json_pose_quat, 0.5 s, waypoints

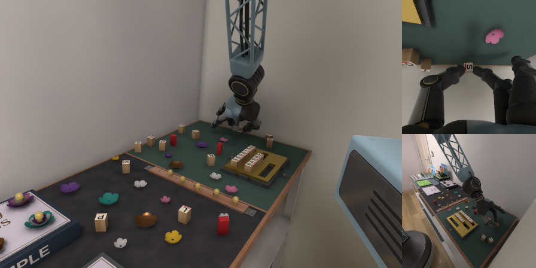R 857 290 55, 65 -6 -76, 25 96 14, 15, tips 0 -20 175, 30 100 175, 0 18 177, -30 100 174. Base. Camera -102 374 394, 93 6 -37, 9 -99 6
{"arm": {"position": [0.857, 0.290, 0.055], "rotation": [0.346, 0.144, 0.927, 0.021], "gripper": 0.015, "thumb": [0.000, -0.020, 0.175], "index": [0.030, 0.100, 0.175], "middle": [0.000, 0.018, 0.177], "ring": [-0.030, 0.100, 0.174]}, "base": [0.000, 0.000, 0.000]}

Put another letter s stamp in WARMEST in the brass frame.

{"arm": {"position": [0.844, 0.291, 0.064], "rotation": [0.190, 0.276, 0.942, 0.016], "gripper": 0.000, "thumb": [0.000, -0.003, 0.168], "index": [0.030, 0.094, 0.176], "middle": [0.000, -0.008, 0.165], "ring": [-0.030, 0.096, 0.175]}}
